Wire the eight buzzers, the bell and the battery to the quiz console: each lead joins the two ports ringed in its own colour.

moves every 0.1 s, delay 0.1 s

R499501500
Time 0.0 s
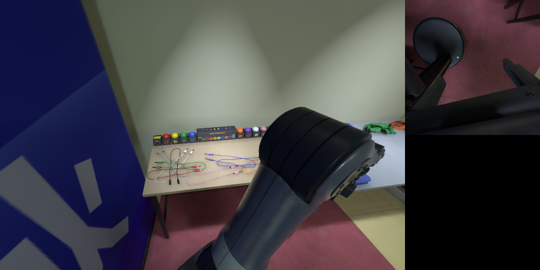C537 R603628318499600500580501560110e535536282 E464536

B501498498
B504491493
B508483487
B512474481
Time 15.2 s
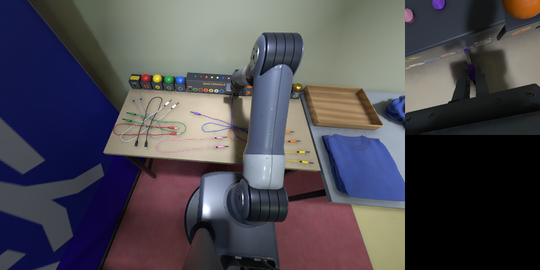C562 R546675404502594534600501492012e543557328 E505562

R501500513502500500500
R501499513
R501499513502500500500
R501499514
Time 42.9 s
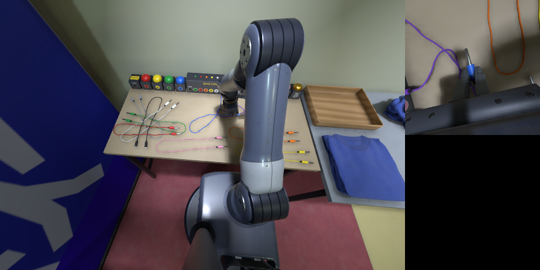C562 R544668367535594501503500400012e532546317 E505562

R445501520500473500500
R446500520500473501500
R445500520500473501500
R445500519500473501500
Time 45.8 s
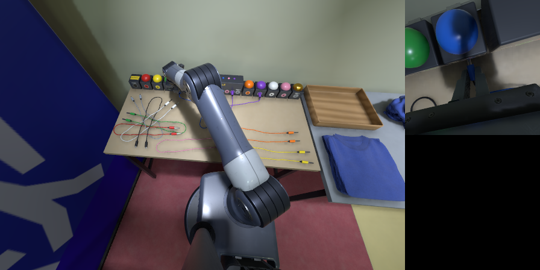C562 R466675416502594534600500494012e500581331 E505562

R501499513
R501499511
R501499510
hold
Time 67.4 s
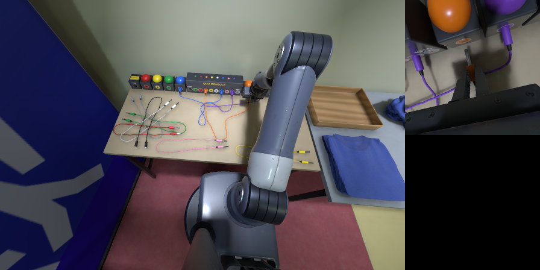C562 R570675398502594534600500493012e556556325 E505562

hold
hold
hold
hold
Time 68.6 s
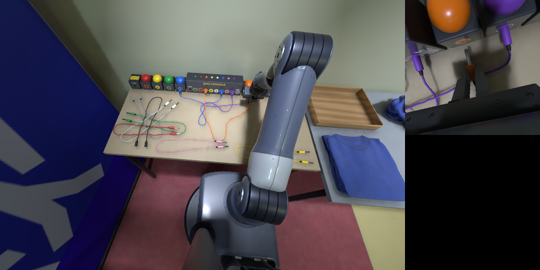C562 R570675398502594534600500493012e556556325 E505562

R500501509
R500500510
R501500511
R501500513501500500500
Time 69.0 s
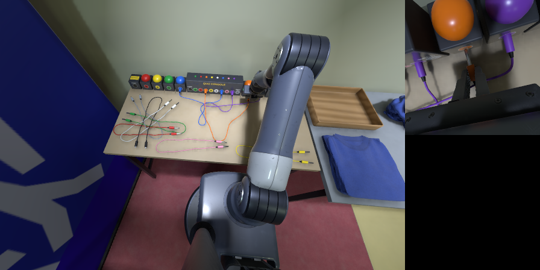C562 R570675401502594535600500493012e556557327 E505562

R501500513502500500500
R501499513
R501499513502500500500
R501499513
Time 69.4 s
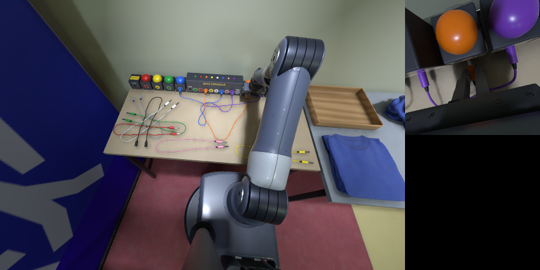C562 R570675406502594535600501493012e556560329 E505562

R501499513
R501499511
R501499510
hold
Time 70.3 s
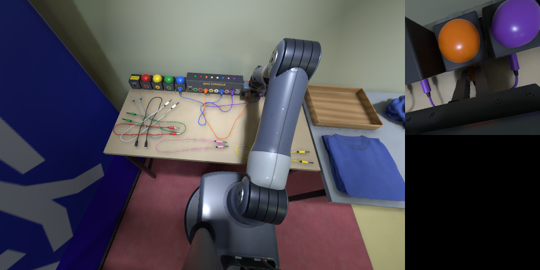C562 R570675409502594534600500493015e556561330 E505562

hold
hold
hold
hold
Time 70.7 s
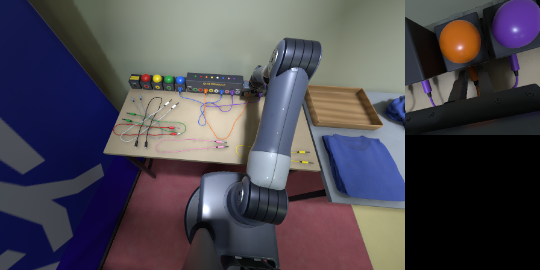C562 R570675409502594534600500493021e556561330 E505562

R500495497
R499488493500502500500
R496478486500506500500
R491474478500510500500
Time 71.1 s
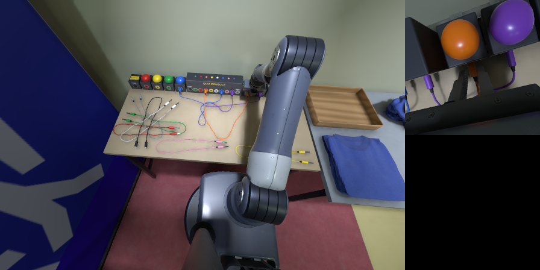C563 R570671407503594534600501490021e556559328 E505562

R484480469500517500500
R477490463500523500503
R473495459500527500500
R471496457500529501500
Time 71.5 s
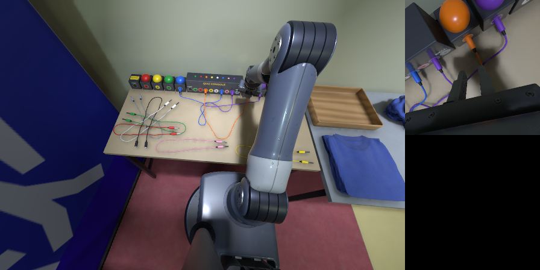C562 R562664393513594532593500463024e549547319 E505562

R470497455500530501500
R470499454500530501500
R469502453499531500500
R468504453499531500500
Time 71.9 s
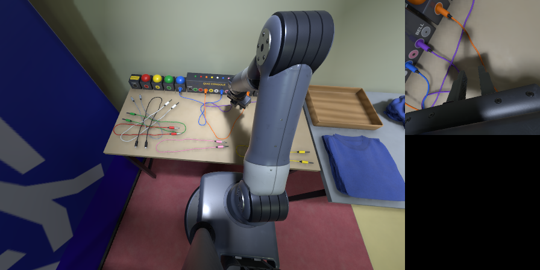C562 R549662373525594524569501427024e539540311 E505562

R467506452500530501500
R468509451500529501500
R468511452500529501500
R468513453500528501500
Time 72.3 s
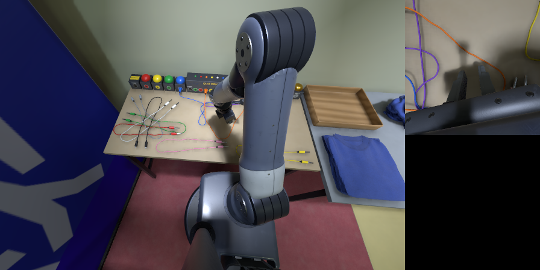C562 R535665353533594511531501405024e528538306 E505562

R469514455500526501500
R473513459499524501500
R480510469499518501500
R487506481500512501500
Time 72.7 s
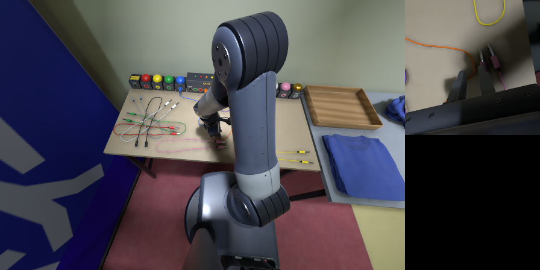C562 R523670335535594499495501400024e519539303 E505562

R494504491
hold
hold
hold
hold
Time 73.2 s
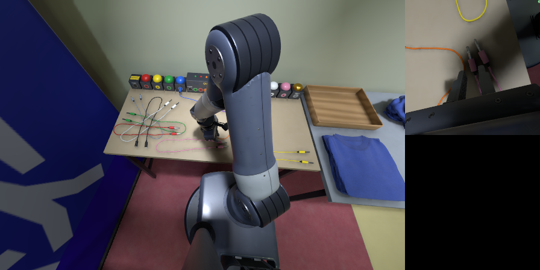C562 R520671331534594497488501401024e516539303 E505562

R505510498500500501497
R508519497500500501496
R508523498
R504521499
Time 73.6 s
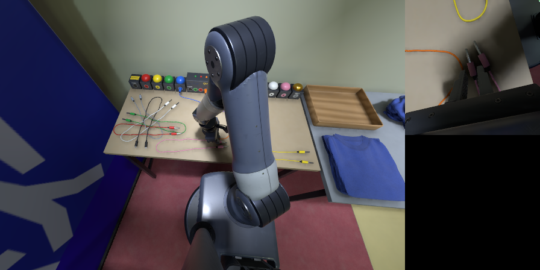C562 R522676330533594496488501401020e516541306 E505562

R502516499
R501509500
R501504500
hold
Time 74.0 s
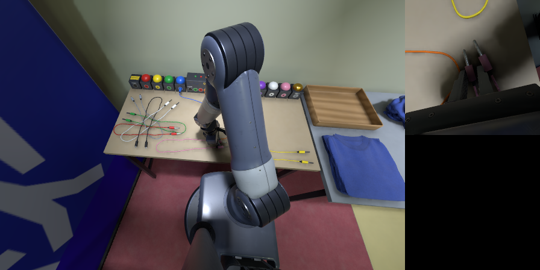C562 R523681330534594496488501401020e514545311 E505562

R501503500500500500480
hold
hold
hold
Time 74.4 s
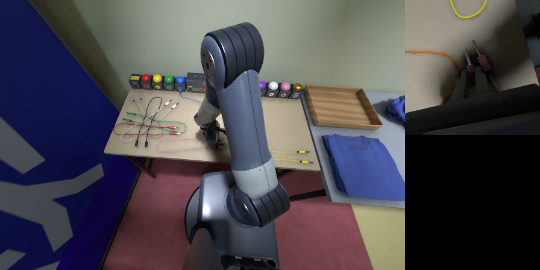C562 R523681330534594496488500401013e514545311 E505562

hold
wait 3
R502495502501498500500
R505486504501497500500
R514474506500494500500
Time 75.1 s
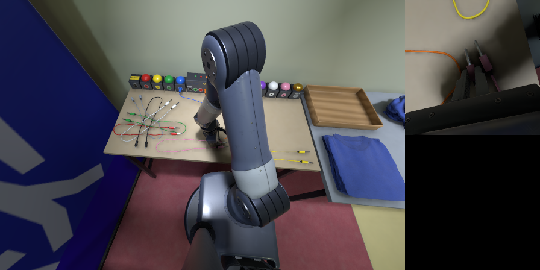C562 R523679331534594497489501401012e514545310 E505562

R523469511500490500500
R535478517500484500500
R546490523500480499500
R551497526500479499500
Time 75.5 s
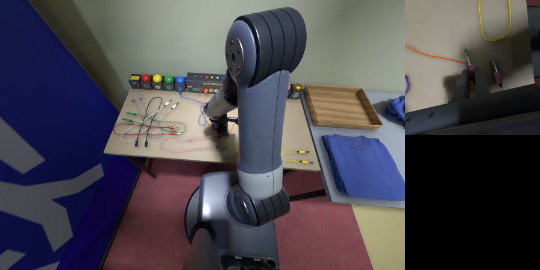C562 R535669337533594503508500400012e524537303 E505562

R552500527501478499500
R551500527501478499500
R552500527500478499500
R554500528500477499500
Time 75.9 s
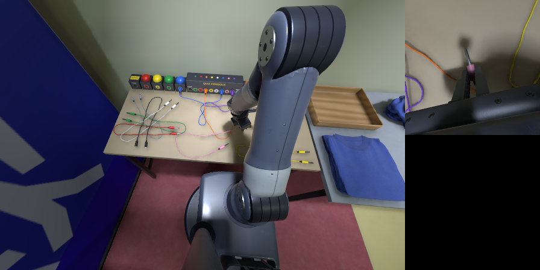C562 R556668348531594514539500408012e538536305 E505562

R554501527501477500500
R551500526501478500500
R550500526500478499500
R547500525500479499500
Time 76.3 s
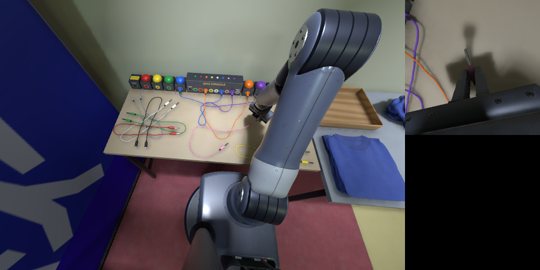C562 R579668360524594523568501426012e553539308 E505562

R546500524500480499500
R546500524500479499500
R547500524500478500500
R550500526501477500500
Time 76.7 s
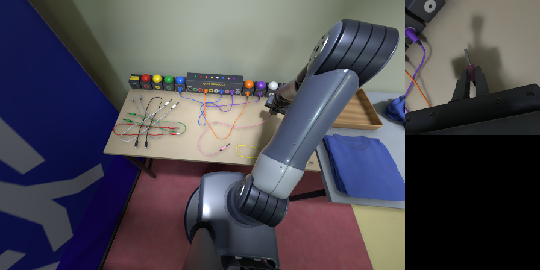C562 R599668371516594529587500450012e566544310 E505562

R550501529501477499500
R547505531500477499500
R535513532500480499500
R522518530501485500500
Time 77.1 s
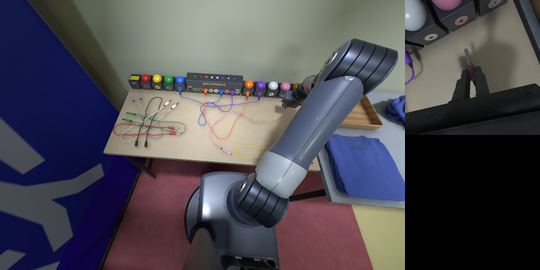C562 R620669384506594533598501481012e580554314 E505562

R509515522501491500500
R502510512500496499500
R499505504500498499500
hold
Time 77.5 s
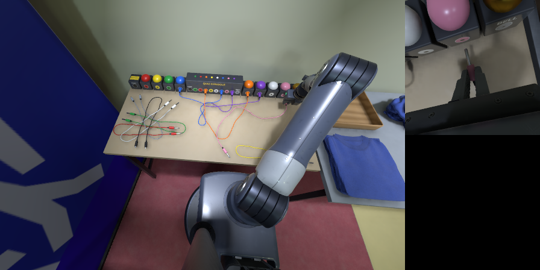C562 R624675393502594534600501493012e585565320 E505562

R500500499
hold
R500500500
R500501504500501500500
R500501508
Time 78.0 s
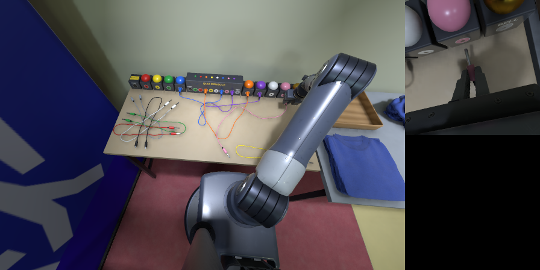C562 R624675393502594534600501493012e586566320 E505562

R500501511
R500501511
R500500512
R500500513
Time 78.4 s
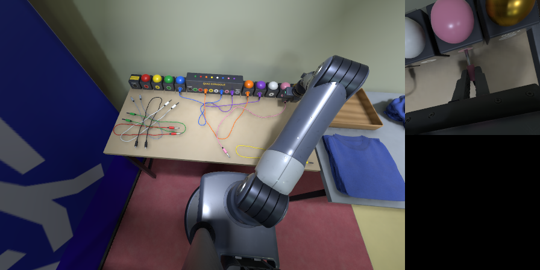C562 R624675399502594533600501493012e585570323 E505562

R501499513502500500500
R501499513
R501499513
R501499514
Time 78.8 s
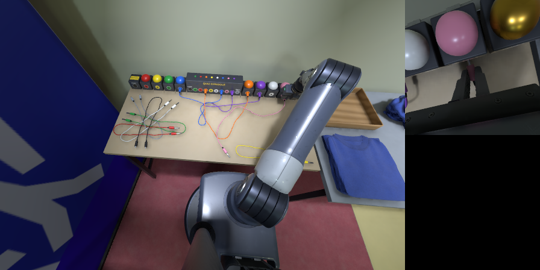C562 R624676403501594533600501493012e585572325 E505562

R501499513
R501499511
hold
hold
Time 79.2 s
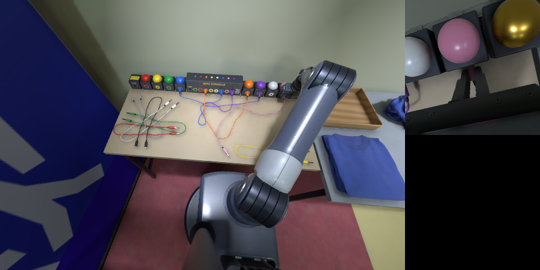C562 R624676405501594533600501493012e585575327 E505562

R500499505502500499500
R500499500500500499510
R500499499500500499509
hold
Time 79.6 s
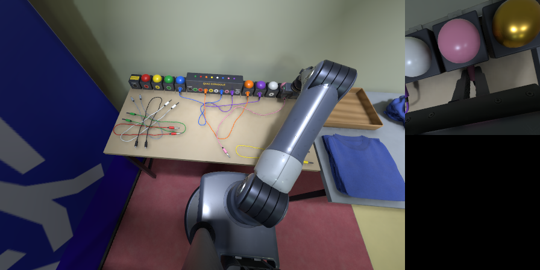C562 R624675404502595532600500493012e585574326 E505562

hold
hold
hold
hold
hold
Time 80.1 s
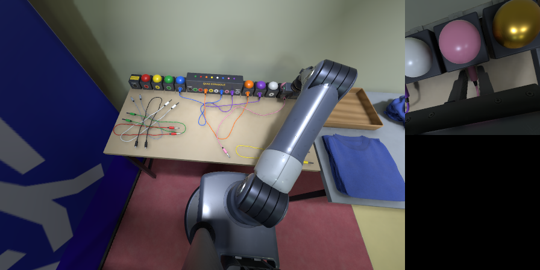C562 R624675404502594533600500493021e585574326 E505562

hold
hold
R499500499
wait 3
R499493496500501500500
R498485492500504500500
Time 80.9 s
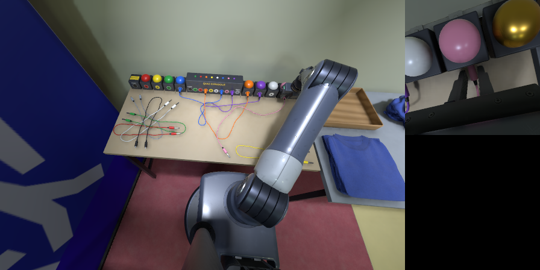C563 R624675404502594533600500493021e585573326 E505562

R492477485500509500500
R483475477500515500500
R472481471500523500500
R464491467500529501503
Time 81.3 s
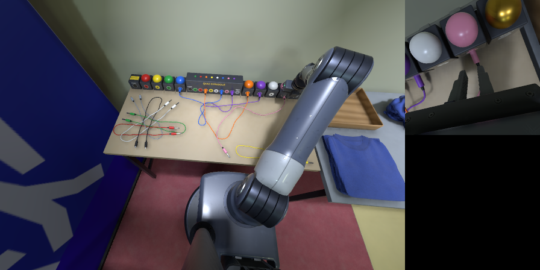C562 R619665397508594532597500475021e580562321 E505562

R459497465500532501500
R459498464500533500500
R458498464500534500500
R458498464500534500500
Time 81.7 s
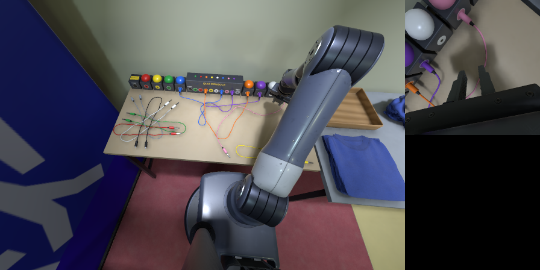C562 R600663380523594524571501429024e564546313 E505562

R457499463500534500500
R456500462500535501503
R454501461500536501500
R454503461500535500500
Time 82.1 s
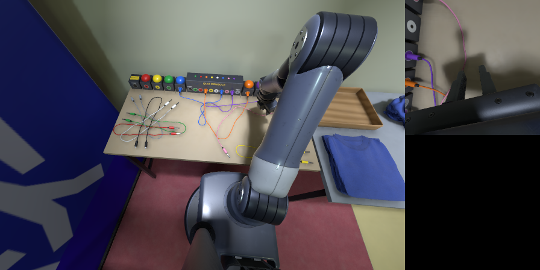C562 R580662363532594509527501404027e552539309 E505562

R453505460500535500500
R452506459500535501500
R452508459500534501500
R452510459500534501500
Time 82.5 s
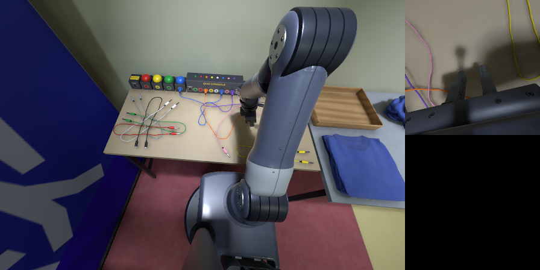C562 R562664348534594495482501402027e543537307 E505562

R451511459500534501500
R452511460500532501500
R454511461499531501500
R457510464499529501500
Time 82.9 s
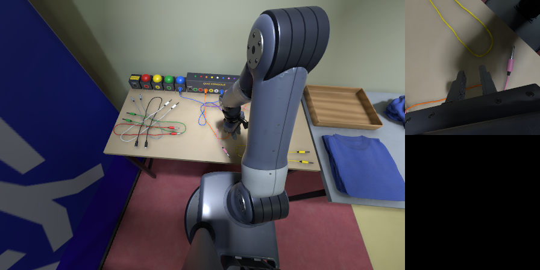C562 R542668330528594480439502421027e533537306 E505562

R467508473500523502500
R478506482500515502500
R488504491500509501500
hold
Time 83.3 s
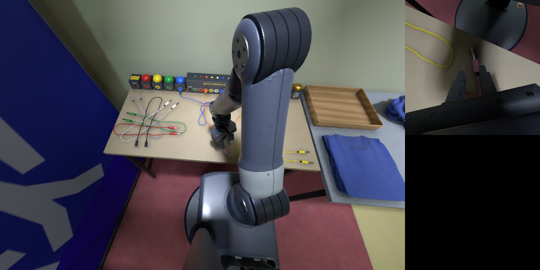C562 R530670320521594473419501442027e527538305 E505562

hold
hold
hold
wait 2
R501501500
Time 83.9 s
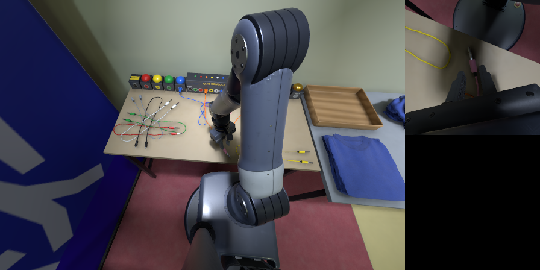C562 R529670320520594473418501443027e526538305 E505562

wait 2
R502511497
R504520494
R504523494499501500500
R502522496
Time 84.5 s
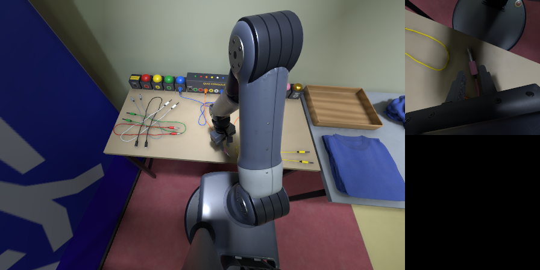C562 R530675319520594472418501443027e526540309 E505562

R501516499
R501509500
hold
R501504499501500500473
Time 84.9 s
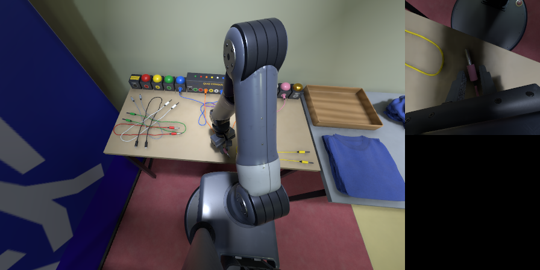C562 R530681318520594471417500444027e524545314 E505562

hold
hold
hold
R503504501
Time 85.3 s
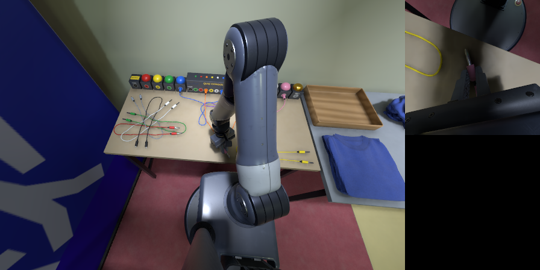C562 R530681318519594472417500444013e525545314 E505562

hold
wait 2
R503497502500498500500
R503488504500496500500
R502476510500490499500
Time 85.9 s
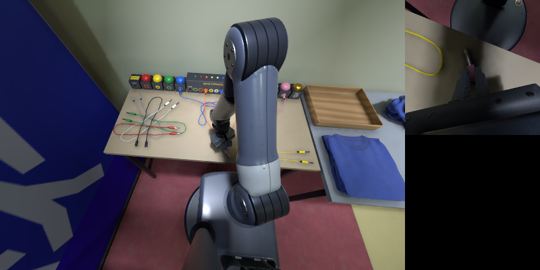C562 R530679318520594472418500443012e525543312 E505562

R502470519501483499500
R503477530500473500500
R504489538500465500500
R504497542500461500500
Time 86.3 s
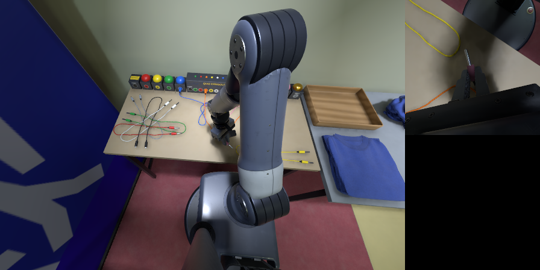C562 R531669329528594480441500420012e525539306 E505562

R505499543500460500500
R505500544501460500500
R504500544501460500500
R504500543501460500500
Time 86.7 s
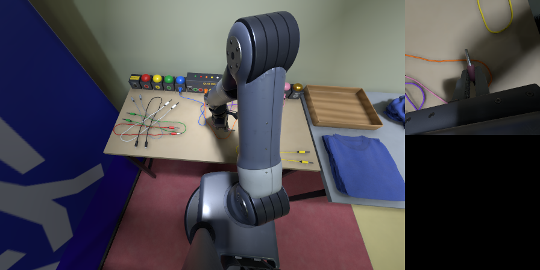C562 R533668345534594496489500401012e525540308 E505562

R505500543501459500500
R505499544501459500500
R504499544500459500500
R504500543500460499500
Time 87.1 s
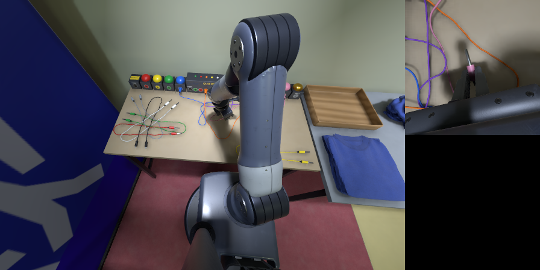C562 R534668365529594517548501412012e528542311 E505562

R504501542501460499500
R504502541501462500500
R504503540500464500500
R504509537500470500500
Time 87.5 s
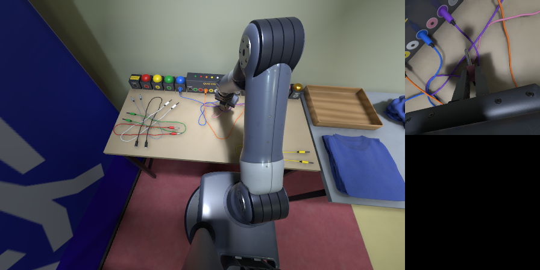C562 R536668384515594531589501454012e533545317 E505562

R504516535500476500500
R503516526500483500500
R501512516501490500500
R501506507501495500500
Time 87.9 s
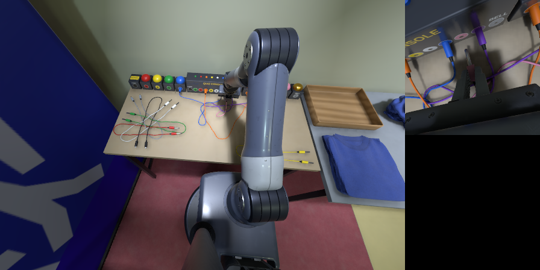C563 R537674398503594533599501489012e538554325 E505562

R501503501
hold
hold
R500500499
